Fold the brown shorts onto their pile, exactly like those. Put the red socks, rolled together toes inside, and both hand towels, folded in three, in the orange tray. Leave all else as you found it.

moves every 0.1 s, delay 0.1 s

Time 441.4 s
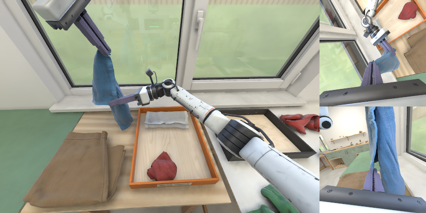C541 R442583349403523488497536593003e551569296 L450532358519587545466549420004e392514284 E500541

hold
hold
hold
hold
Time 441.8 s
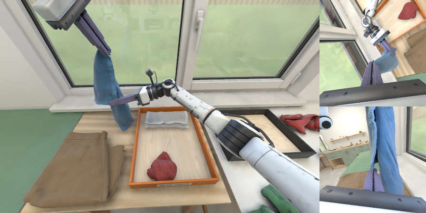C541 R442583349403523488497536593003e551569296 L450532358519587545466549420004e392514284 E500541

hold
hold
hold
hold
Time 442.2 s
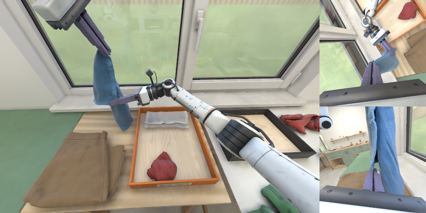C541 R442583349403523488497536593003e551569296 L450532358519587545466549420004e392514284 E500541

hold
hold
hold
hold
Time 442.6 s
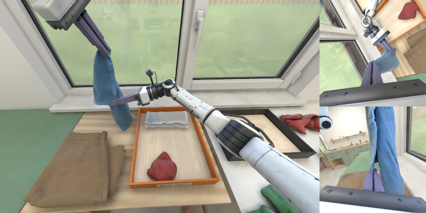C541 R442583349403523488497536593003e551569296 L450532358519587545466549420004e392514284 E500541

hold
hold
hold
hold
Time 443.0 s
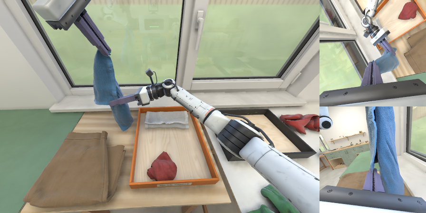C541 R442583349403523488497536593003e551569296 L450532358519587545466549420004e392514284 E500541

hold
hold
hold
hold
hold
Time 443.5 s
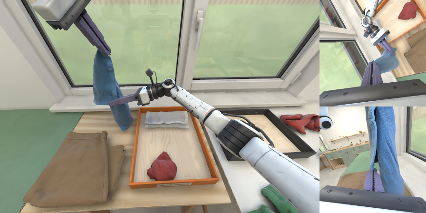C541 R442583349403523488497536593003e551569296 L450532358519587545466549420004e392514284 E500541

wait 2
R503499499501500499500 L499499499
R506498499502501498500 L498498499501499499500
R509496499504501496500 L497496498
R511495498505501494500 L495496498502499499500
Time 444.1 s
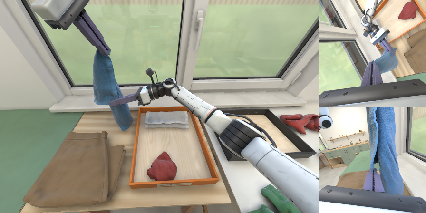C541 R443582349404525490499534594003e555569296 L450531358519587546468550420004e391514283 E500541

R514493499507501493500 L494495497502498499500
R516491499508502492500 L494494497502498498500
R516491498508502492500 L494493497502498498500
R516490498508501492500 L493494497502498498500
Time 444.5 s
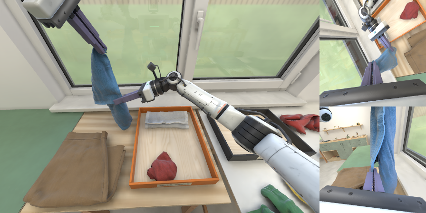C541 R450579348407537496505523597003e565564298 L447529357520585549471553420004e388514281 E500541

R515489499508501492500 L493494497502498499500
R515488499508502491500 L493494497502497499500
R515486499508502491500 L493494496502497498500
R514486499508501491500 L493494496502498498500
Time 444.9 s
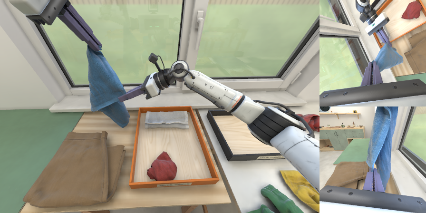C541 R457574348413549503510510599003e573556299 L444527355520583552475555420004e385514278 E500541

R513485499508501492500 L493494497502498498500
R513484499508502492500 L493494497502497498500
R512483499508502491500 L494494497502497499500
R511483499508502491500 L493494497502498499500
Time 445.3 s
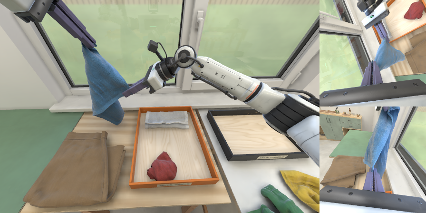C541 R462568347419557511512499599003e576549299 L441524354520581554479558421004e383514276 E500541

R511483500508502491500 L493495497502498498500
R512483500508501491500 L493495496502497498500
R511481500509501492500 L493494496502497498500
R510480500509502492500e502473498 L493493497502498498500
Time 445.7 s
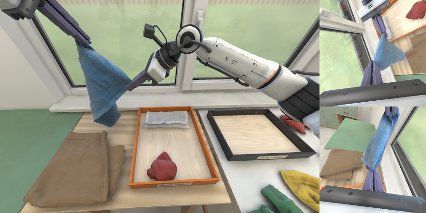C541 R468559347429567522513483598003e579536299 L438522352520579558484561422004e380515273 E500541

R509480500508502491500 L493494497502498498500
R509479500508502491500 L493494497502497499500
R508479499508502492500 L493494497502497499500
R507479500508501492500 L492493496502497499500
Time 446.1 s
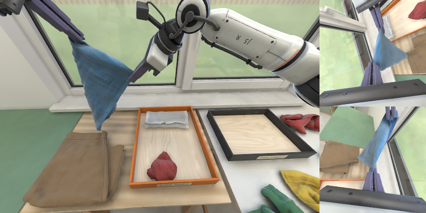C541 R472549347439572533513469594003e579524298 L435519351520577560488563423004e379515271 E500541

R506478500508501491500 L491493496502497498500
R506476500508502491500 L490493496502497498500
R506475500508502492500 L492493496502498499500
R506476501509502492500 L493494497502498499500
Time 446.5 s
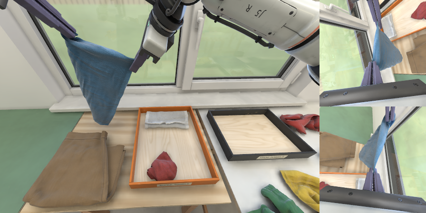C541 R474541347448575541511458590003e576517297 L432516349520575563492565425004e377515269 E500541

R507477501509502491500 L495496498502497499500
R507477501508502491500 L496498499502497499500
R508477502508502492500 L497499500503497499500
R509478503508502492500 L498500500502497499500
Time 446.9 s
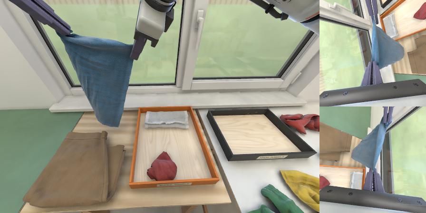C541 R476530347459575552507446584003e572507294 L430514348520573566496567426004e375516267 E500541

R509478504508502491500 L498500500502497499500
R509478505508502491500 L498500501502497499500
R508481505508502493500 L498501501501497499500
R506484504507501494500 L500501500501498499500
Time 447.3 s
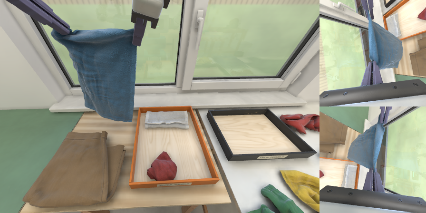C541 R480519349471572563501434575003e567498290 L430514348519570569501570429003e374517266 E500541

R505489503505501495500 L500501500501498499500
R503491502503500497500
R502495502502500498500
hold
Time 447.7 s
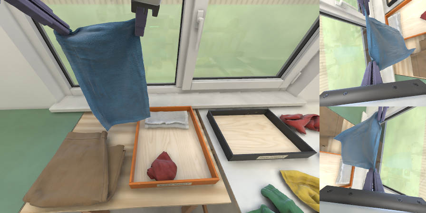C541 R482515350476570568497430571003e566496289 L430514348518569570503571429003e374517266 E500541

hold
hold
hold
hold
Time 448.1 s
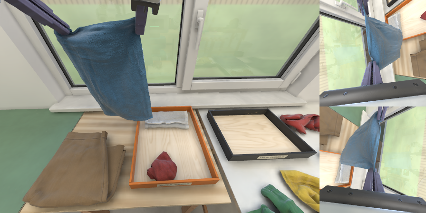C541 R482514350477569568497429571003e565495288 L430514348519569570503571429003e374517266 E500541

hold
hold
hold
hold
